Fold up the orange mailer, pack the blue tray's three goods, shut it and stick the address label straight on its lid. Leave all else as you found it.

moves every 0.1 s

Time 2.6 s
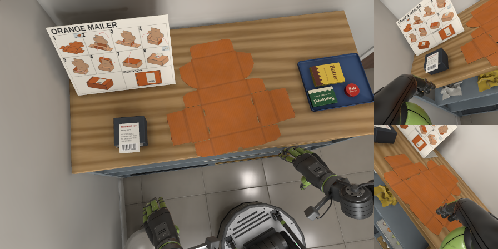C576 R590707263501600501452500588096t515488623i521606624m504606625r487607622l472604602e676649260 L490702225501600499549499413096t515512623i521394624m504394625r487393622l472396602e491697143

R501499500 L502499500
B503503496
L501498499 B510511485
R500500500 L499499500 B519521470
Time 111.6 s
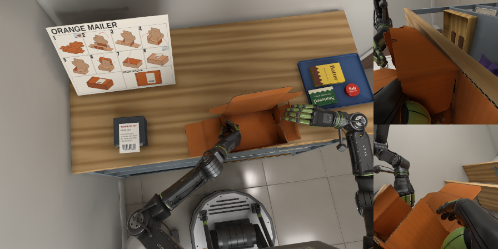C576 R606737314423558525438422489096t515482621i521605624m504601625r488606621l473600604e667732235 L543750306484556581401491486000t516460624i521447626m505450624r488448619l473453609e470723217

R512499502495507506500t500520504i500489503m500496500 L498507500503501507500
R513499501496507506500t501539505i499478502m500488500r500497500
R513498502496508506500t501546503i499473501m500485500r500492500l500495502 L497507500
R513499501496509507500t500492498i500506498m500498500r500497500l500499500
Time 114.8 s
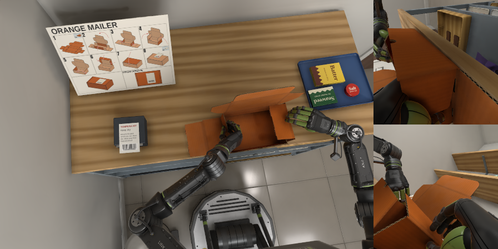C576 R605740313426558534439421503019t515532623i521564624m504568625r488564622l473566609e668737226 L543750306482555581402486487000t516460623i521448626m506450624r488448619l473453609e471723219

Lm499513492
Rl500499500
R498499500t500499501r500499500
Lm500511493
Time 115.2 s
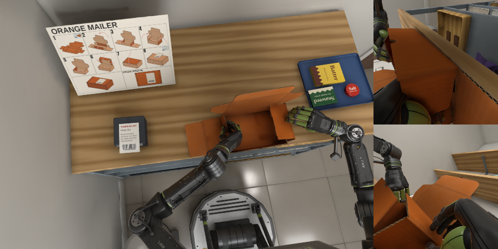C576 R605740313426558534439421503021t515530624i521565625m504567625r488562622l473564609e668737226 L543750306481555581402486487000t516460623i521447626m505450624r488448619l473453609e471723219

Rt500499500
R498499499i500501501
Li497525487m499514492
Rt501500500
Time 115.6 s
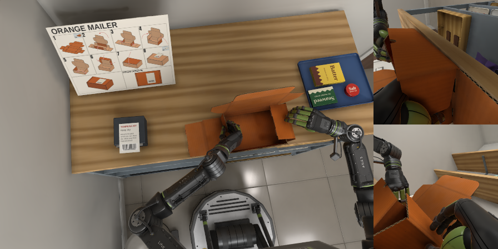C576 R605740313426558535439421503023t514528624i521566625m504567625r488562622l473564609e668737226 L543750306481555581402486487000t516460623i521447626m506450624r488448619l473453609e471723219

R497498500500499498500
R493497499502496495500 Lm501510494
R491497499504494492500 Lm502509495
R490497499504494491500 Lm502508496
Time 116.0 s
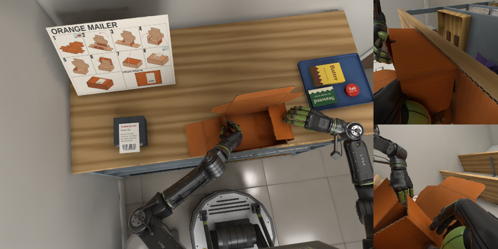C576 R603739312429562533434425497024t515528624i521566626m504567625r488562622l473564609e669735229 L543750306482555581402486487000t516460623i522447626m503451624r488449619l473453609e471723219

R489497498504495491500t500499500i500501500m500501500r500501500l500501500
R489498498505494491500t500496500i500505500m500505500r499507500l500506501 Lt505461476m501510493
R489498498505494491500t500491500i500509500m500509500r499513500l500512500
R489498498505494490500t501491500i500510500m500509500r500514500l500512500 Lm503508495
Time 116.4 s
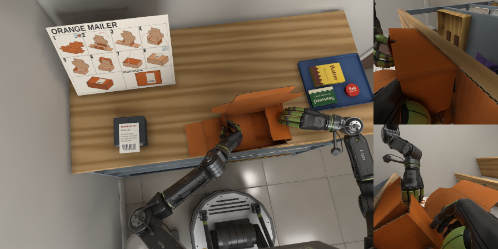C576 R599739312435569531425435486034t514522624i521571626m504572625r487569622l472570610e670732234 L543750306481555581402486487000t516460623i522447626m502451623r488449619l473453609e471723219

R489499498505494490500t501492500i500508500m500507500r500511500l500511499
R489500498505495491500t501493500i500505500m500505500r500507500l500508500 Lm502510494
R490501498505496492500 Lm500513492
R490501497505496491500 Lm499514491
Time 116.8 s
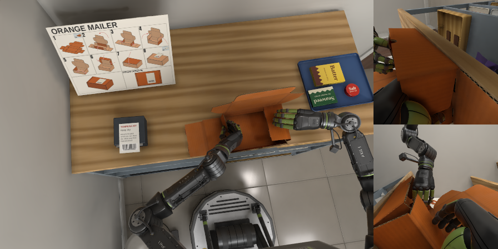C576 R595739311442575532418448475053t515511624i521579626m504579625r487580622l472583610e670729238 L543750307481555581402486487000t517460623i522447626m507450624r488449619l473453609e471723218

R491502498505496490500t501501500m500499500r500499500l500499500
R493505499505499489500m499500500r500497500l500498500 Lm501511493
R495507500506501487500t500514499i501494499m500497499r500494500l500494500 Lm502510495
R496509501506503485500t501527496i501485498m500494499
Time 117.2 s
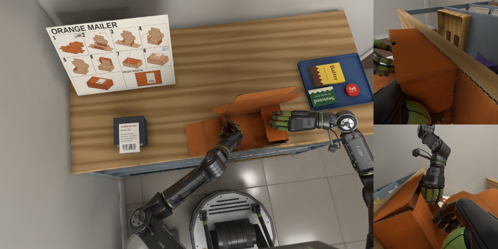C576 R593740311454580538412463469052t516514624i520583625m504579625r487577622l472580610e671726241 L543750307481555581402486487000t516460623i522447626m505450624r488449619l473453609e471723219

R497512502506505484500t503540489i500475496m500490498e501496503 Lm500512493
R498514504505507484500t504544484i500470495m500490498 Lt504461476m497516489
R498517506503509483500t504542483i500466494m500491498r500499500l500499500
R498521508502510482500t503538485i502466494r500496500l500496500 Lm500512492
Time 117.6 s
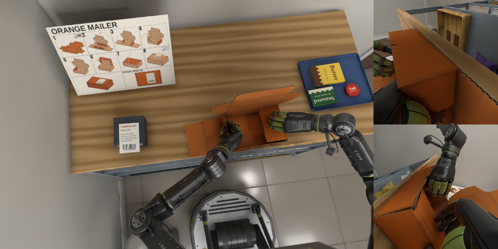C576 R594740312472583547405482475039t517525624i517586625m504571623r487574622l472576610e673723242 L543750306481554582402486487000t516460623i522447626m505450624r488449619l473453609e471723218

R498524509501509483500t502532488i503468495m501494499
R499526509500506487500t500526491i504471497m501497500
Rt499516495i505476498m501500501 Lm501511493
R501527507t498509497i505480499m500503501
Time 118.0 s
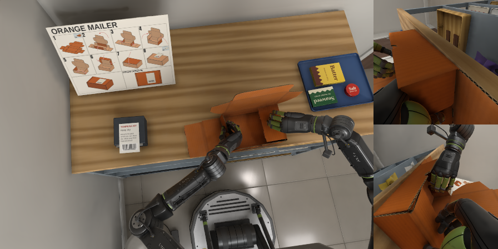C576 R594739313480583551403489480036t518526624i516586624m504568623r487571622l472573610e672722244 L543750306481554582402486486000t516460623i522447626m504450624r488449619l473453609e471723219

R501527507498503490500t498505499i505483500m500504502
R501525506497501492500t498504499i504484500 Lm502510494
R501522505496498498500t498498500i504489501m500507501r500505500l500505500
R502518503495495503500t497490500i504495501m500510501r500510500l500509500
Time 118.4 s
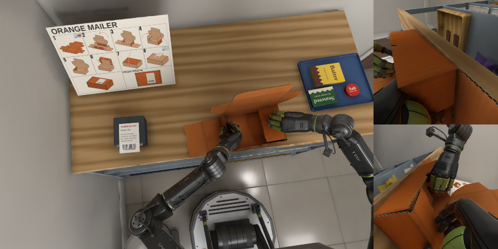C576 R593739313476584549404486477040t517523624i516585624m504571624r487572622l472574610e672722244 L543750306481554582402486486000t516460623i522447626m504450624r488449619l473453609e471723219

R501513501495494506500t498487500i504498501m500512501r500511500l501509500 Lt504461477m501511493
R500508499495493508500l500507499
R499502496496492509500t500495500i505497501
R499496496497492510500i505495501 Lm502510494
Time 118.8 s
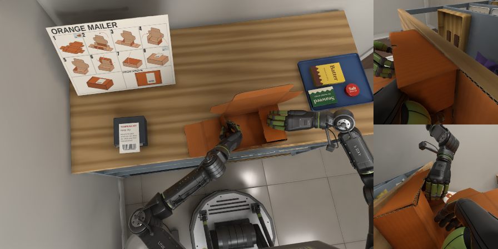C576 R593741312458582540410469469058t515511624i519585625m504583625r487582622l473584609e671725242 L543750306481554582402486487000t516460623i522447626m503450623r488449619l473453609e471723218

R500493497497492512500i504495501l500501500
R501493498496494513500t500499500i502498500m500501500r500502500l500502500
R503494499496496512500i500502500 Lm503508495
R504497500495497511500i498503500
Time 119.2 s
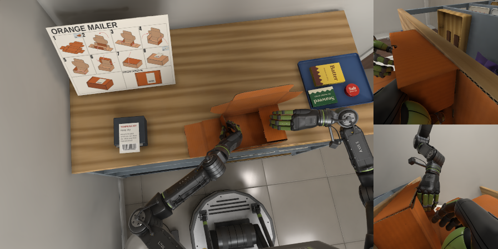C576 R593738311440574530421451463058t515510624i523582626m504584625r487584622l472586609e668727242 L543750306481554582402486487000t516460623i522447626m503450623r488449619l473453609e471723218

R504498500495498512500 Lm502510494
R507498500494499512500t500499501i499502500m500501501r500501500l500501500 Lm500513491
R512498502492502513500 Lm499515490
R516500504491505514500t500499500
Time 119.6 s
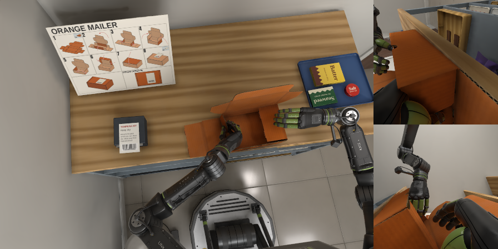C576 R596737311426564523432433469061t515509625i521585626m503585626r487585622l472588609e666729241 L543750306481554582402486487000t516460623i522447626m504450623r488449619l473453609e471723218

R518503504491508512500 L497506500m501511493
R515503503493508509500 Lm501510494
R508501501
R501500500499501501500 Lm500512492
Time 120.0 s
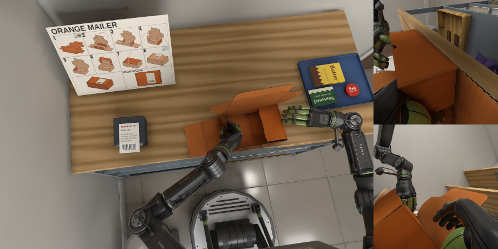C576 R602738313420556524440422482061t515509624i521585626m503585626r487585622l472588609e667732237 L543750306481554582402486487000t517460624i522447626m508450623r488449619l473453609e471723218

Lm497516489
Lm498515490
R497499499500499499500t500499500i500501499m501502499r500502500l501499501 L497507500503500501500t503463478i496525487m500512493
R495497497501498497500 L497507500507500502500
